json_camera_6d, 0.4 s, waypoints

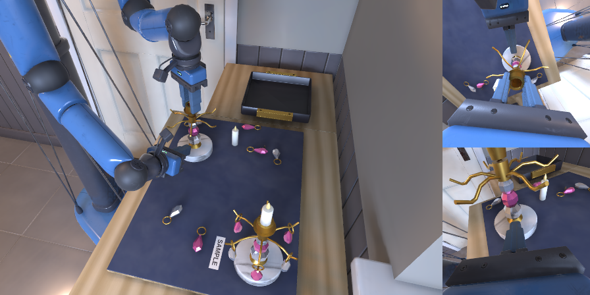R -105 8 864, 46 -25 85, 86 35 -37, 0. L -82 -117 801, 1 71 70, -64 -54 55, 29. Base. Camera 668, 0 -71 -71
{"right": {"position": [-0.105, 0.008, 0.864], "rotation": [0.206, -0.904, -0.375, 0.861, 0.350, -0.369], "gripper": 0.000}, "left": {"position": [-0.082, -0.117, 0.801], "rotation": [-0.769, 0.453, -0.451, -0.639, -0.538, 0.550], "gripper": 0.029}, "base": [0.000, 0.000, 0.000]}

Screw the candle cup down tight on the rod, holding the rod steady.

{"right": {"position": [-0.105, 0.011, 0.867], "rotation": [0.215, -0.905, -0.367, 0.861, 0.353, -0.366], "gripper": 0.000}, "left": {"position": [-0.081, -0.116, 0.802], "rotation": [-0.984, -0.116, 0.136, 0.178, -0.693, 0.698], "gripper": 0.000}, "base": [0.000, 0.000, 0.000]}
